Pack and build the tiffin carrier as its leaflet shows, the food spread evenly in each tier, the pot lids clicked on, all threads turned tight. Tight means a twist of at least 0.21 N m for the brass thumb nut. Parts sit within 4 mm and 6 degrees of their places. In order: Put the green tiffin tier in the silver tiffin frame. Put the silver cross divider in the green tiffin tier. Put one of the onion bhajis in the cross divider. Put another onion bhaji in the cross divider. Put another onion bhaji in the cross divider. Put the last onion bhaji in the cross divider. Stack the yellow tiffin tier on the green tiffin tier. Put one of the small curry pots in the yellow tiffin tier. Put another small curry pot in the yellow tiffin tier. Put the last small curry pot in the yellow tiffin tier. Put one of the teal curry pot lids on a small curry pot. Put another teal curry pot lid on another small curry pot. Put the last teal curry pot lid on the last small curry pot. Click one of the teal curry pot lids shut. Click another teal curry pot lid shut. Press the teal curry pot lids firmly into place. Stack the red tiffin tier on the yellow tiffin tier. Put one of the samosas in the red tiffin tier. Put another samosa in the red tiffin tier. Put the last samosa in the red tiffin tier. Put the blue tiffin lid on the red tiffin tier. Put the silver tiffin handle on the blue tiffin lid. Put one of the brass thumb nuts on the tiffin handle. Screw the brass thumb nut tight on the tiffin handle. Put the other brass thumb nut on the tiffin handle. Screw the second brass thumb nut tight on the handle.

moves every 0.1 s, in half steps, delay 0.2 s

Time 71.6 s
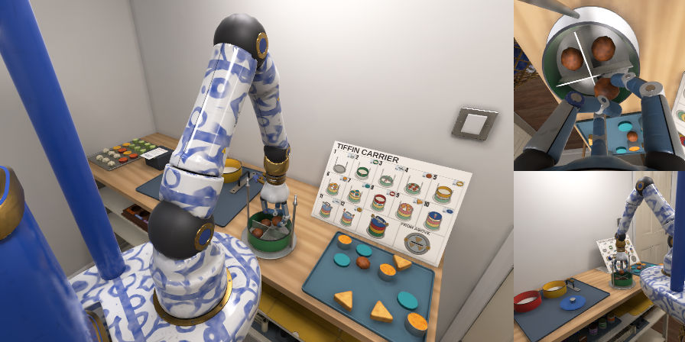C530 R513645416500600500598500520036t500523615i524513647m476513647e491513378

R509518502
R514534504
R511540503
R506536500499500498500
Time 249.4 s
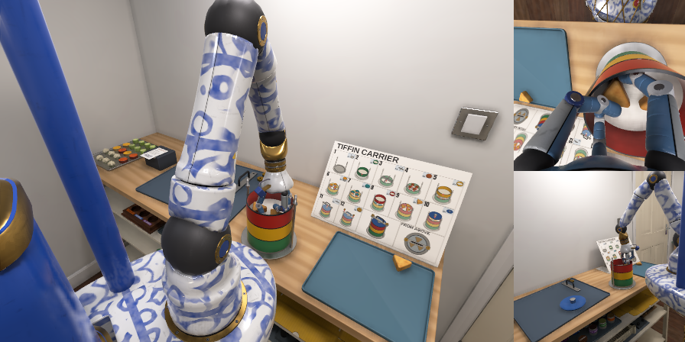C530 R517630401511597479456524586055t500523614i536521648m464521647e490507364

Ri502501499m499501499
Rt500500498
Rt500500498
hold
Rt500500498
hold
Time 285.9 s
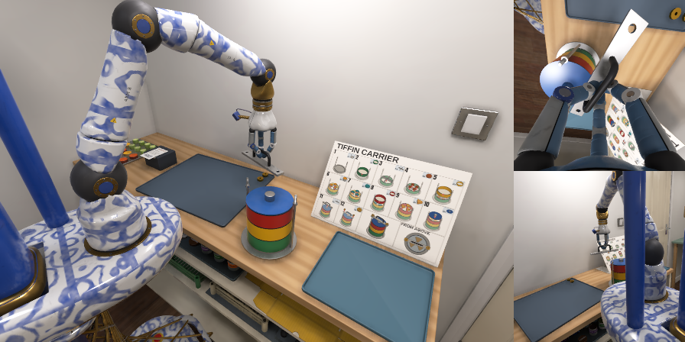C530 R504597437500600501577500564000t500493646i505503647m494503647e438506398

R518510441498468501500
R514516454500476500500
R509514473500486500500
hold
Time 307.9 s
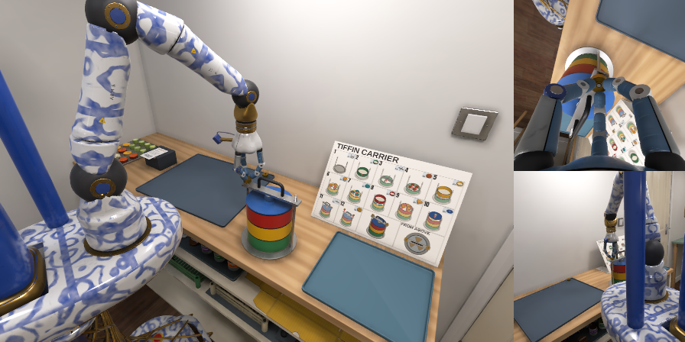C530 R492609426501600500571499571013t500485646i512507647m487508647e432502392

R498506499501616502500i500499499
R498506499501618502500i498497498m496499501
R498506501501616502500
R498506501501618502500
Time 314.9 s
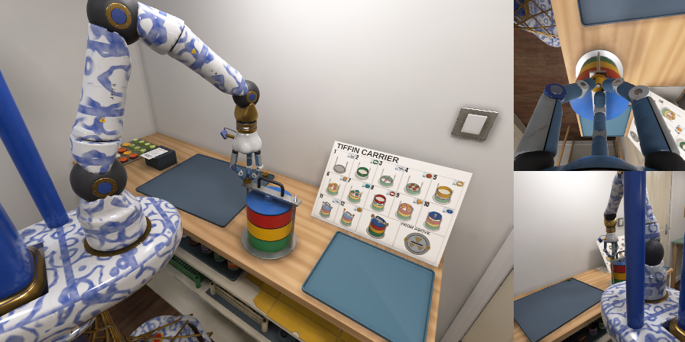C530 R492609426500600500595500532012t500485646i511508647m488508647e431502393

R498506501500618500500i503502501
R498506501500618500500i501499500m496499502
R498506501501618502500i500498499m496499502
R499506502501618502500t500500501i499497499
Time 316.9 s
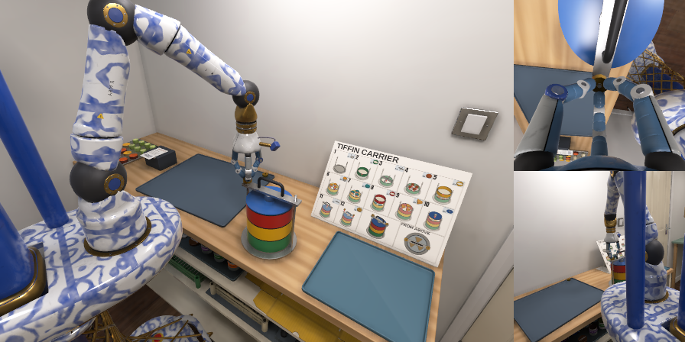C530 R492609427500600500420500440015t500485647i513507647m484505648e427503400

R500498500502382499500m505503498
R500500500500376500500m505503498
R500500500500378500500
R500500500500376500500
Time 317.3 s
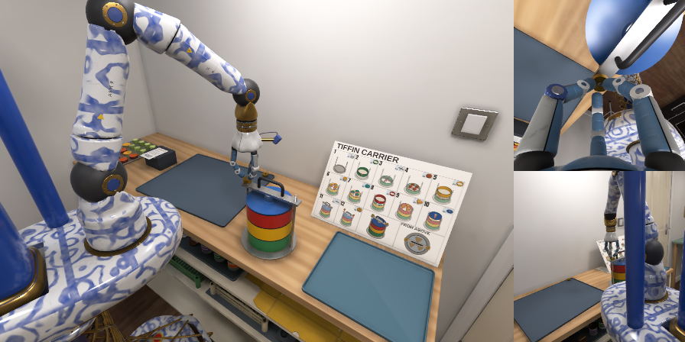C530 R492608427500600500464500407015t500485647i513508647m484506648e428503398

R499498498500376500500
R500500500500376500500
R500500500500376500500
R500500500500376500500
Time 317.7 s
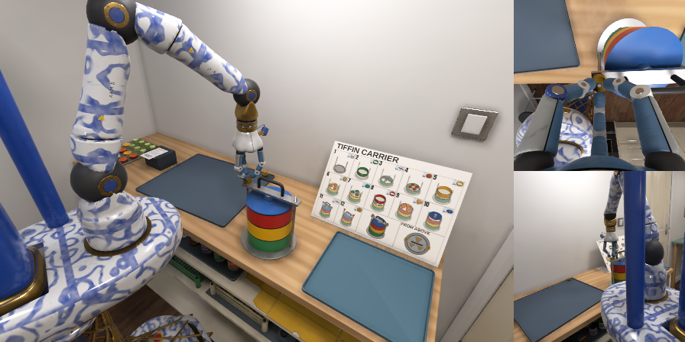C530 R492608427500600500551500414014t500485647i513508647m487508647e429502396

R500500500500376500500
R500500500501376502500
R500500500501376502500
R500500500500378500500
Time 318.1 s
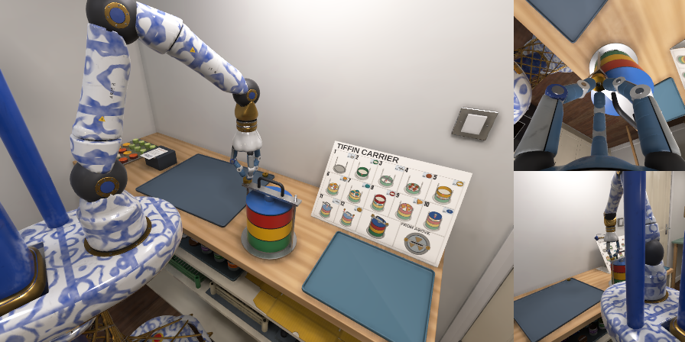C530 R492608427500600499599500486014t500485647i513508647m487508647e430502394

R500500500500378500500
R500500500500376500500
R500500500500376500500
R500500500500378500500
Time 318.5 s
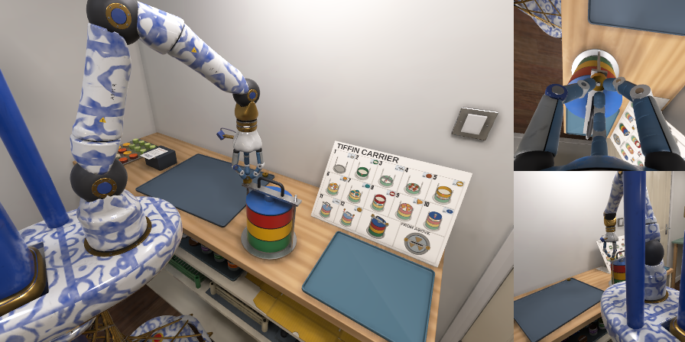C530 R492608427500600499565501576014t500485647i513508647m487508647e432502392

R500500500500376500500
R500500500500374500500
R499500498500378500500
R499500498500378500500
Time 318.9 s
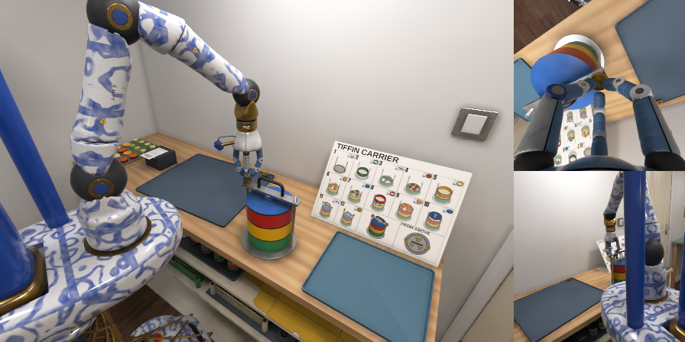C530 R492608427500600499481501598014t500485647i513508647m487508647e433502390

R500500500500378500500
R500500500500376500500
R500500500500376500500
R500500500500384500500
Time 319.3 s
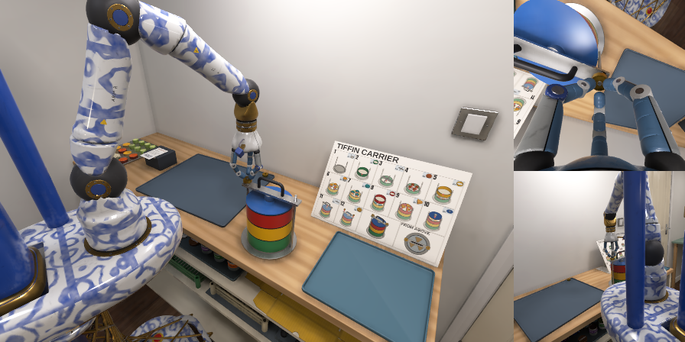C530 R492608427500600500412500547014t500485647i513508647m487508647e434502389

R500506500502426499500
R499512498502472499500
hold
hold
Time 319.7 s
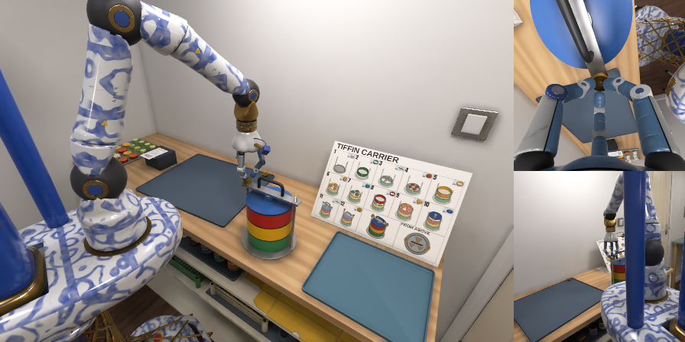C530 R492609427500600500402500482014t500485647i512508647m487508647e435502387

R502504501i501500501m501499499
Ri502500501
R501504502500508500500
R501504502500548500500
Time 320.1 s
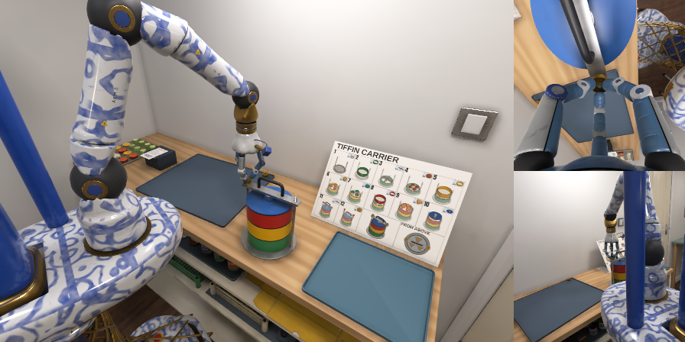C530 R492609426500600500402500481013t500485647i512507646m486508647e435502387

R502506501500590500500
R502506501500612500500i502502502m502499499
R501504502500616500500
R501506502500618500500i501503502m502498499
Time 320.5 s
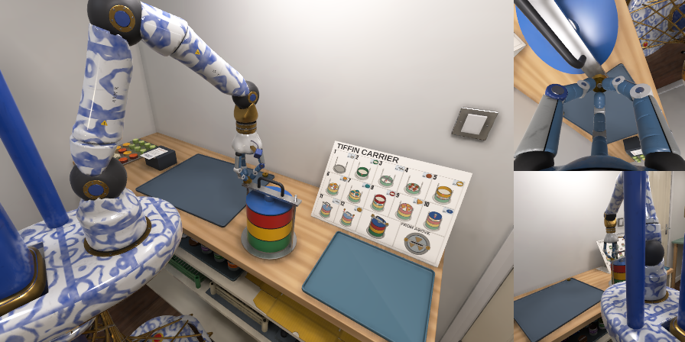C530 R492609427500600500403500523014t500485647i513506646m486508647e435502388

R500506500500620500500
R500506500500618500500i501504502
R500506500500618500500t500500499i501505502
R501506502500618500500i501506503m503498499
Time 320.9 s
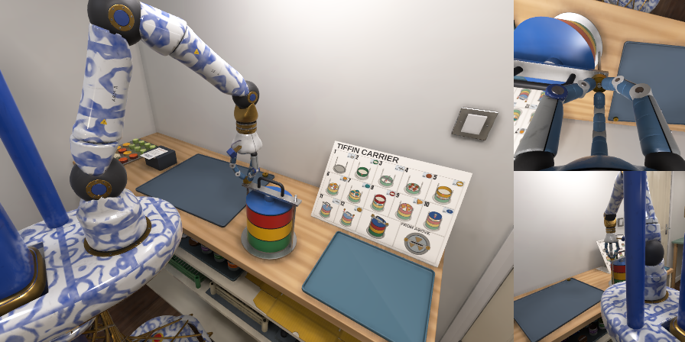C530 R492609427500600500460500592013t500485647i513505646m486508647e433502390

R501506502500618500500
R502506499500618500500i502507503
R502506499500618500500
R501506502500618500500i502508503
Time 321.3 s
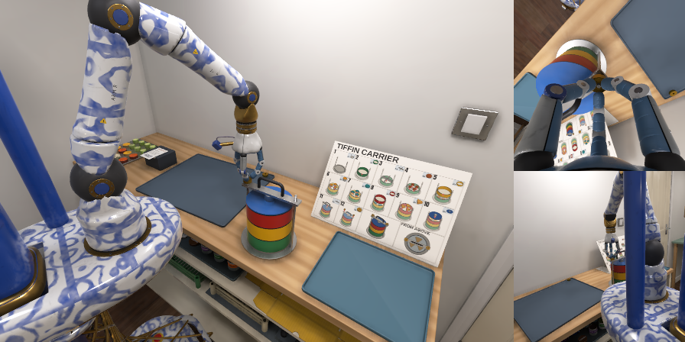C530 R492609427500600500532500595013t500485646i512505646m486507647e433502392

R501506502500620500500m504499498
R501506502501618502500i503509503
R500506500501618502500m505499498
R502506501500618500500i504510504
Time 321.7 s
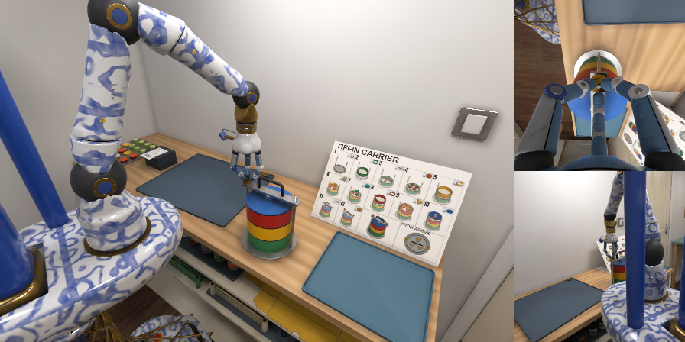C530 R492609426500600500595500530013t500485646i511505646m485508647e432502394

R502506501500618500500m506498498
R502506501500618500500i504510504
R502506501501618502500m507498498
R502506501501618502500i505510503m507497497
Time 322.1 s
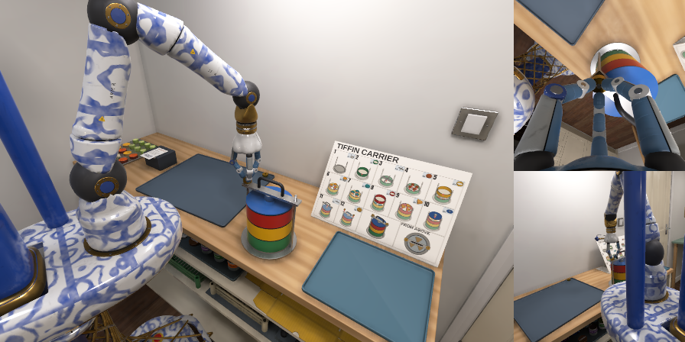C530 R492609426500600500591500459013t500485646i511506646m485508647e431503395

R502506501500618500500m508497497
R502506499500618500500i506510503m508496496
R502506499500618500500
R502506499500618500500t500500501m508495496
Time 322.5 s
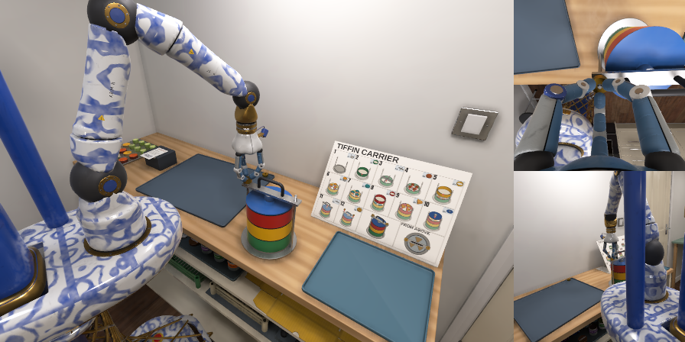C530 R492609427500600501530501405014t500485646i512508646m486509648e429503397

R502506499500618500500i506509504
R502506499501618502500m508495496
R502506499501610502500
R502506499501572502500m508494496
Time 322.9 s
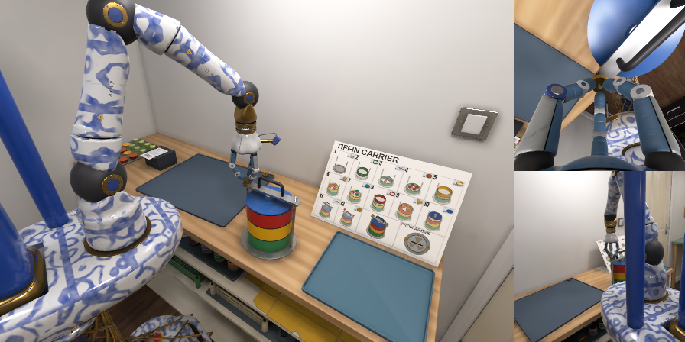C530 R492609427501600501441501419014t500485647i512508646m486509647e428503400

R502506499500530500500m509494495
Ri506508504
R500506500500502500500m509493495
hold
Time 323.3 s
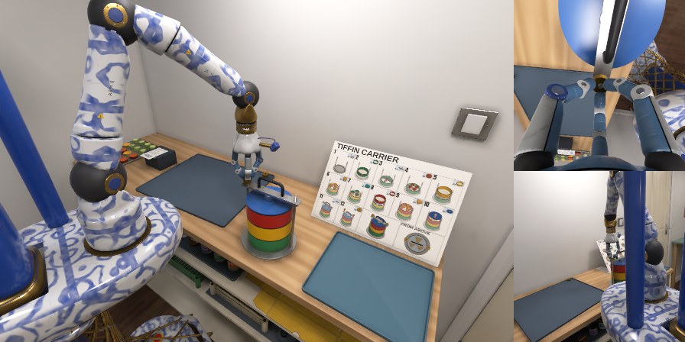C530 R492609427501600500419501441014t500485647i513508646m486509647e427503401

hold
R502496499
R502492499500494500500m509493494
R501494498500456500500i505505504m505496497
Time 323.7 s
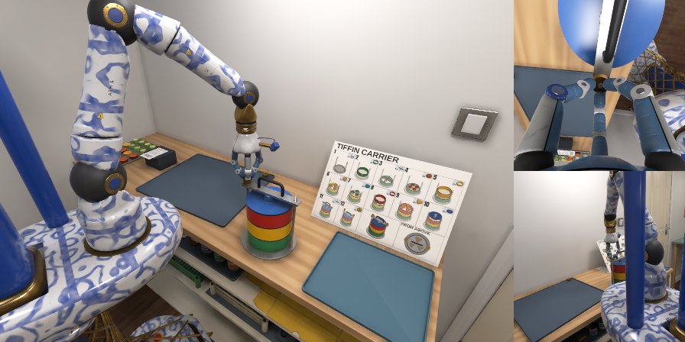C530 R492609427500600500419500441013t500485647i514510647m489507646e427503401

R500498500500412500500i498496499m496503503
R500500500500390500500i495493497m493505504
R500500500500386500500i495493496
R499498498500386500500
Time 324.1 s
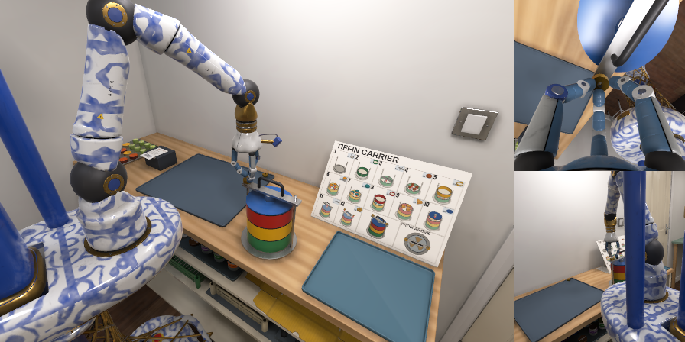C530 R492609427500600500459500409014t500485647i516512649m491505645e428503399

R500498500500386500500
R500500500500386500500
R500500500500384500500
R500500500500384500500
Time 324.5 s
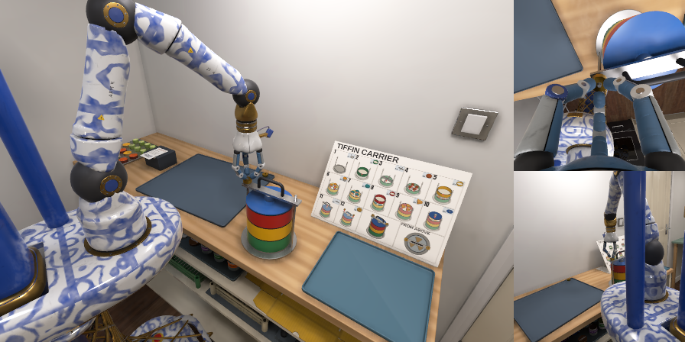C530 R492608427500600500539500408013t500485647i513508647m488507646e429502397

R500500500500384500500
R500500500500384500500
R499500498500384500500
R499500498500386500500
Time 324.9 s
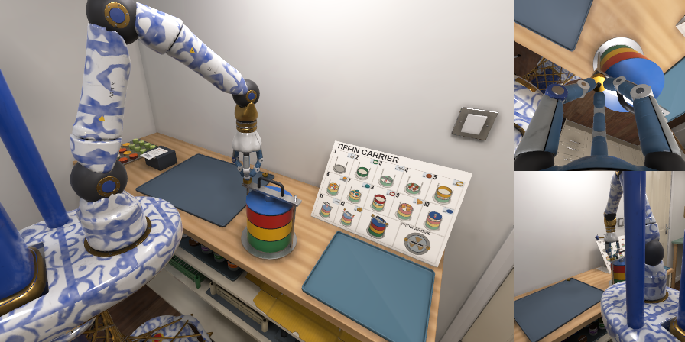C530 R492608427500600500595500468013t500485647i513508647m488507646e430502395

R500500500500386500500
R500500500500384500500
R500500500499386498500
R500500500499386498500
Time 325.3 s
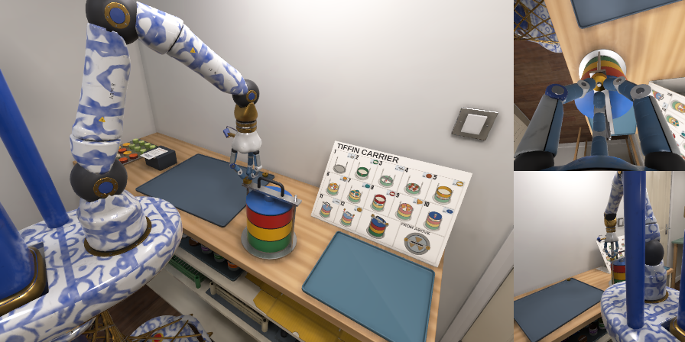C530 R492608426500600500592500539013t500485647i513508647m488507646e431502393

R500500500500384500500
R500500500498384501500
R500500500498386501500
R500498500500386500500
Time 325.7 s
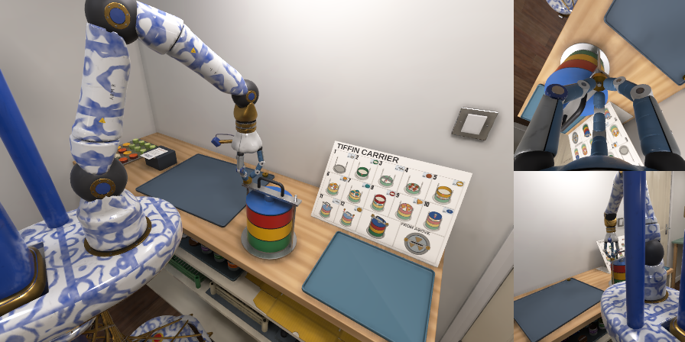C530 R492609426501600500522500597013t500485647i513508647m488507646e432502391

R501500498500386500500
R501500498500384500500
R500500500500384500500
R500500500500386500500
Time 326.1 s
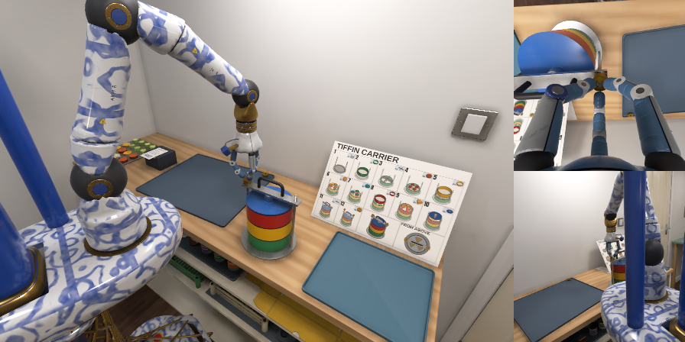C530 R492608426500600500443500582013t500485647i513508647m488507646e433502390

R500500500500386500500
R500500500500386500500
R499500498500394500500
R499506498500430500500
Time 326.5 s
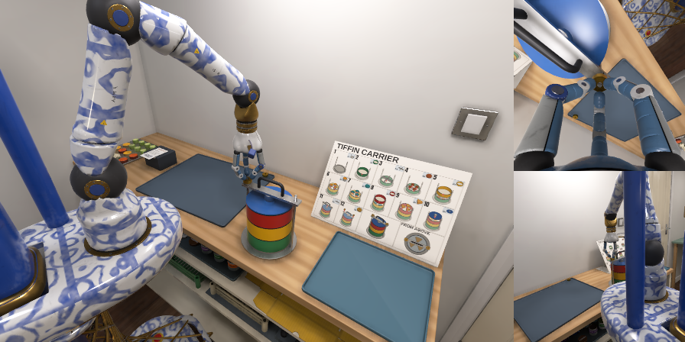C530 R492608426500600500403500523013t500485647i513508647m488507646e434502388

R498512501500472500500
R500510500
hold
hold
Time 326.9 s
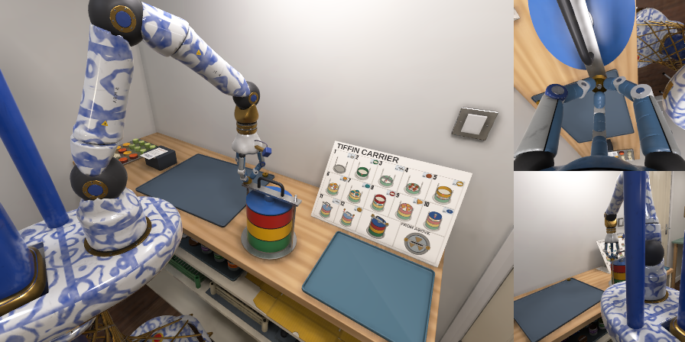C530 R492610426500600500402500482013t500485647i514508647m488507646e435502388

R500504500500526500500
R500506500500572500500i499499500m499501502
R500506500500604500500m498501502
R500504500500616500500t500499499
R502506499498618501500i498500499
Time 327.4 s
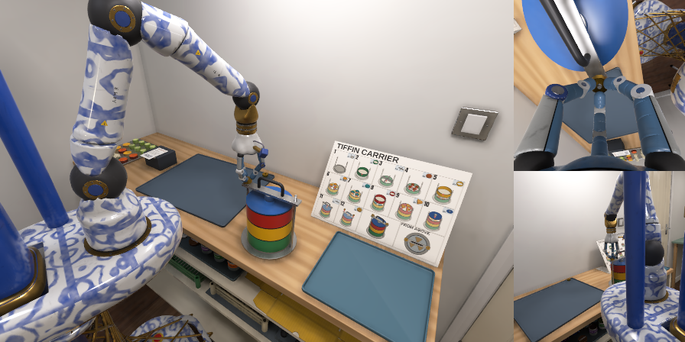C530 R492610426500600501400500503013t500486647i514508647m488507646e435502388

R502506499498618501500i497500499m497500502
R502506499500618500500m496500502
R500506500500618500500t500500501
R502506499501618502500i496500499m495500503
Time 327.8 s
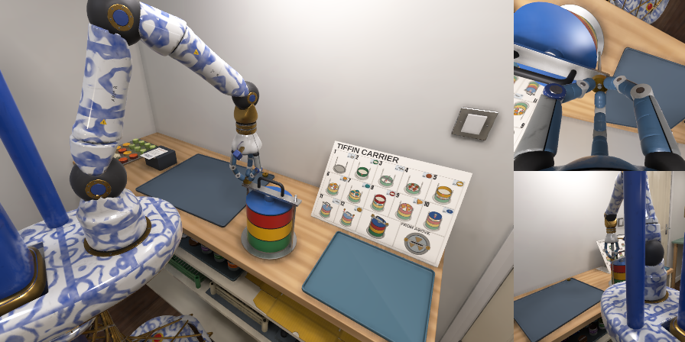C530 R492610426500600500443500582014t500485646i515508647m489508646e433502390

R502504499501618502500
R502506499498618501500t500501500i495500499m494500503
R501506498498618501500i495499498
R501506498501618502500m493501503
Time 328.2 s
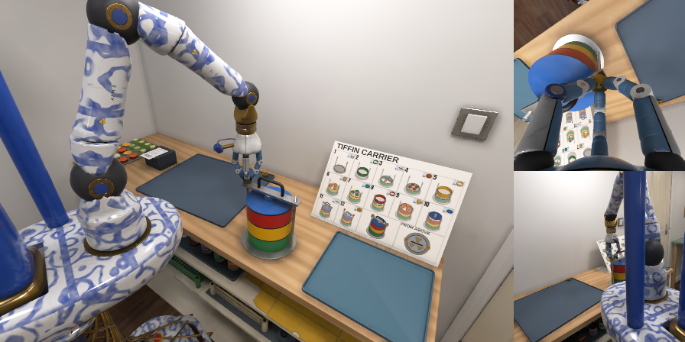C530 R492610426501600501513499599013t500485647i514508647m489507646e432502391

R501506498501618502500
R501506498501620502500m492501503
R499506498500618500500m492502503
R499506498500618500500i495499498
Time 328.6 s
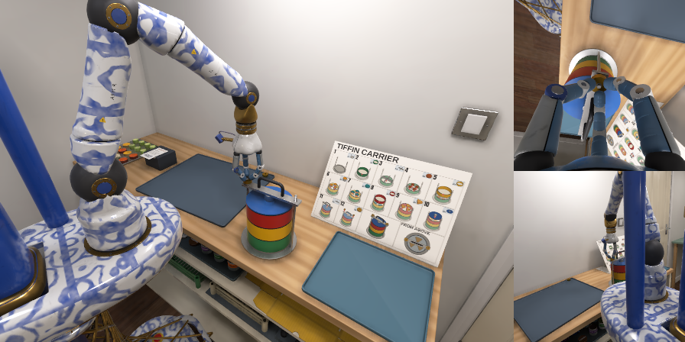C530 R492610426500600500582500557012t500485647i514508647m489507646e431502393

R499506498501618502500m492502503
R499506498501618502500m491502503
R499506498501618502500i496499498
R499506498501616502500m491503504
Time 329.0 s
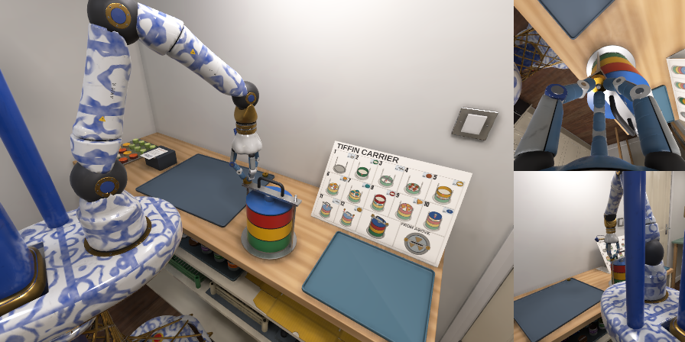C530 R492610426500600500594500467013t500485647i513508647m488506646e430503396

R499506498501618502500i496498498
R498506499500618500500
R498506499500618500500m491504504
R498506499501618502500
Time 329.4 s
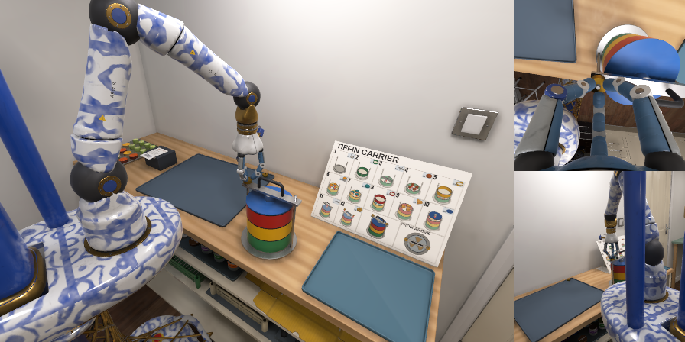C530 R492610426500600500539500408013t500485647i512508646m488506646e429503398

R498506501501620502500i497498498
R498506501500618500500
R499506502500616500500m491504504
R499506502500592500500
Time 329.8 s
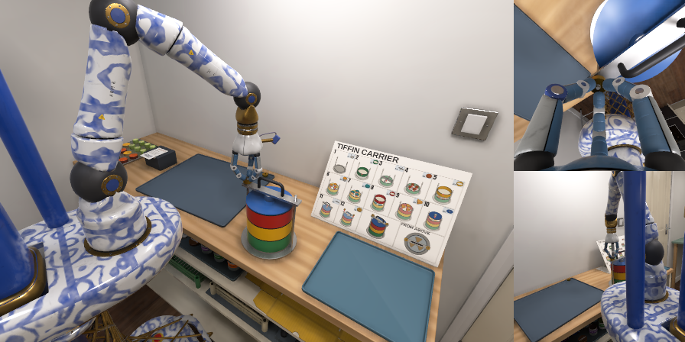C530 R492610426499600500458500409013t500485647i512507646m487507646e428503400

R499506502500548500500i498498499
R499506502500516500500i498498499m491503505
hold
hold
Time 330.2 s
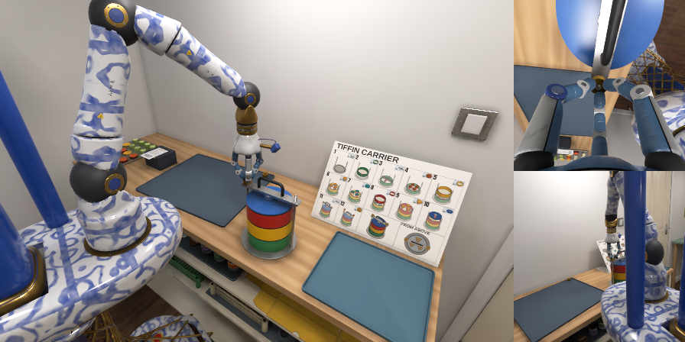C530 R492610426500600500419500442013t500485647i512507646m488508646e427503401

R501496502
R501494502500492500500m490504504
R499496502499452498500i501500500
R499496502499408498500i502501501m503499498
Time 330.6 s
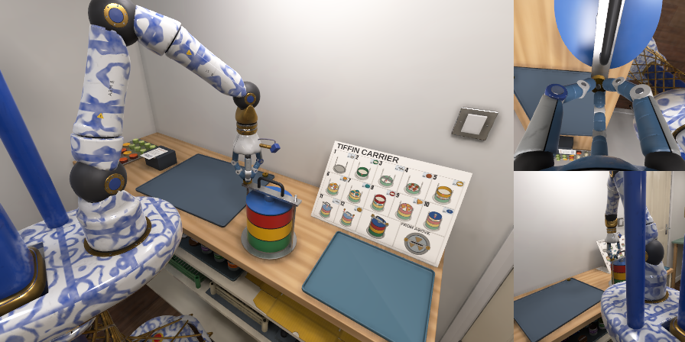C530 R492609426499600500419500442014t500485647i511506646m484509649e427503401

R500498500501384498500m507497497
R500500500502378499500m507497497
R500500500500378500500m505498498
R501498502499376498500
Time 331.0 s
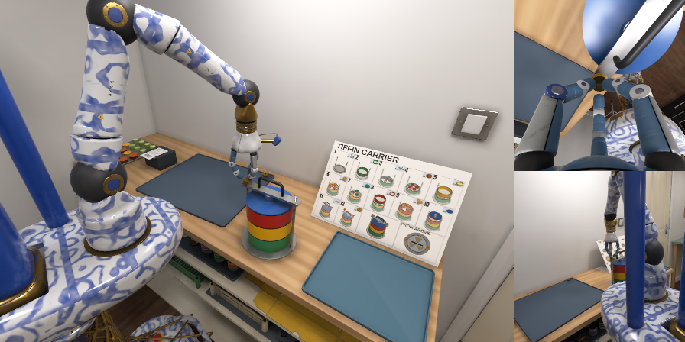C530 R492609426500600501471501404015t500485647i512507646m484509648e428503398

R501500502501378498500
R500500500502378499500
R500500500500380500500
R500500500500378500500
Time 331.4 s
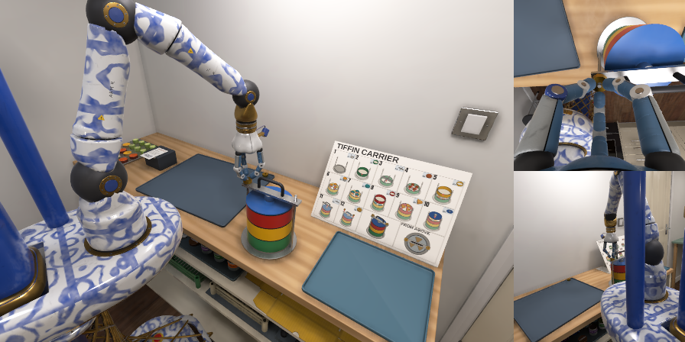C530 R492609426500600501556500417013t500485647i512507646m487508647e429502396

R500500500500376500500
R500500500500378500500
R500500500500380500500
R500500500500378500500
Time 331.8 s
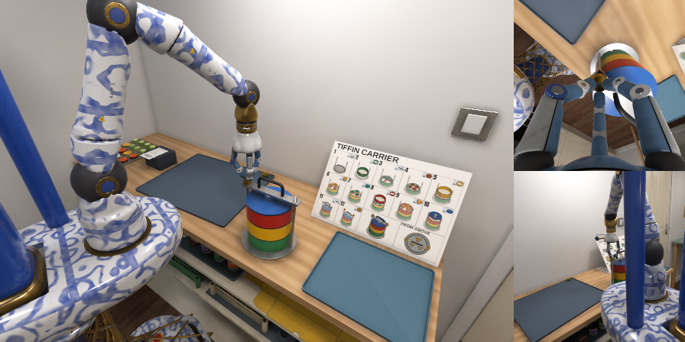C530 R492609426500600500600500492013t500485647i512507646m487508647e431502394

R500500500500378500500
R500500500500378500500
R500500500500378500500
R500500500502376499500
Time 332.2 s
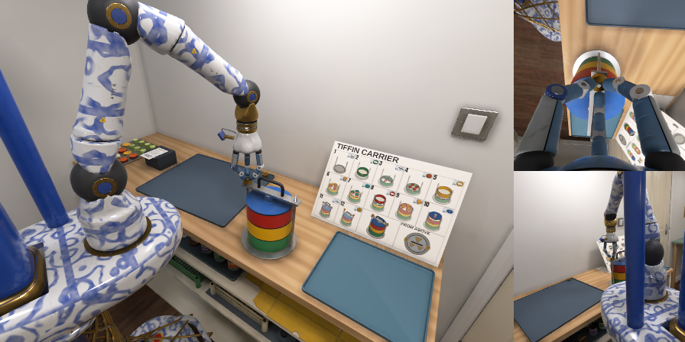C530 R492609426499600500570500571013t500485647i512507646m487507647e432502392

R500500500502378499500
R500500500499376498500
R501500502499378498500
R499500502500378500500
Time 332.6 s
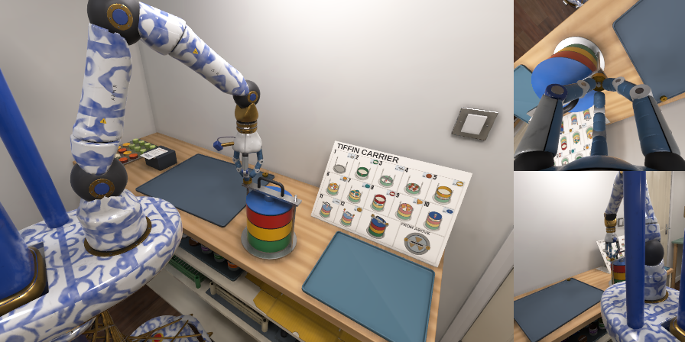C530 R492609427499600500489500599013t500485647i512507646m487507647e433502391

R500500500500378500500
R500500500500386500500
R500506500500428500500
R499512498500472500500
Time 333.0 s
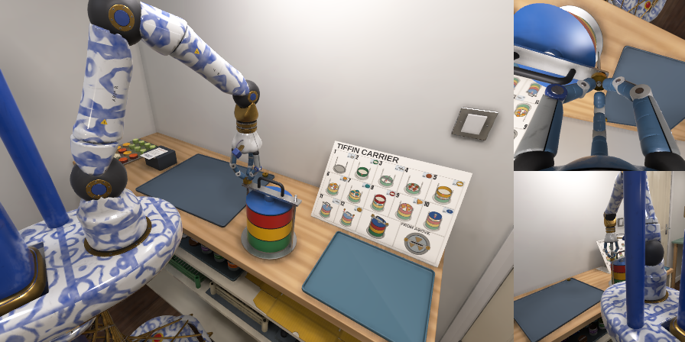C530 R492609427500600500416500555013t500485647i512507646m487507647e434502389

hold
R500506500
hold
Ri502501502
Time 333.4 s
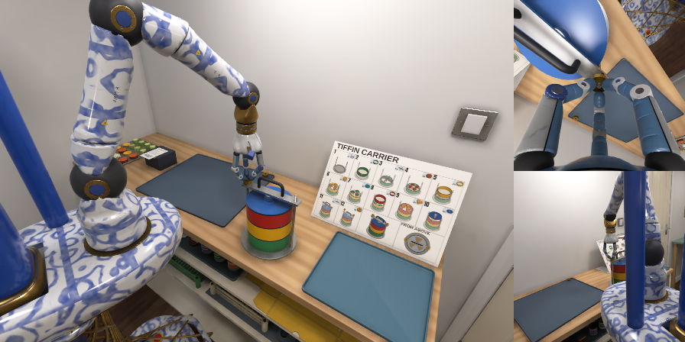C530 R492610427500600500406500535012t500485647i512507645m487507647e435503389

R500504500500508500500
R500506500500546500500
R500506500500588500500i503502502m500500499
R501506502500610500500
R501506502500614500500
